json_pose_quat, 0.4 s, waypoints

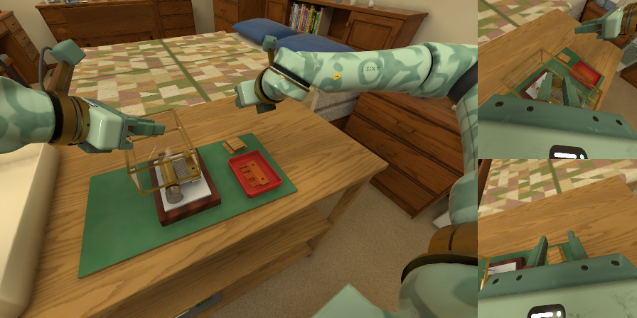R 603 -308 967, 79 -11 -60, -13 -99 0, 40. L 558 -59 1001, 35 -74 -58, -90 -43 0, 21. Base. Head -31 45. Camera 206 -43 1223, 60 -36 -71, -52 -86 0
{"right": {"position": [0.603, -0.308, 0.967], "rotation": [0.029, 0.894, -0.060, 0.444], "gripper": 0.040}, "left": {"position": [0.558, -0.059, 1.001], "rotation": [0.248, 0.750, -0.475, 0.388], "gripper": 0.021}, "base": [0.000, 0.000, 0.000], "head": [-0.543, 0.787]}

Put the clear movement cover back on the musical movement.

{"right": {"rotation": [0.029, 0.894, -0.060, 0.443]}, "left": {"position": [0.554, -0.079, 0.958], "rotation": [0.255, 0.740, -0.486, 0.389], "gripper": 0.000}}
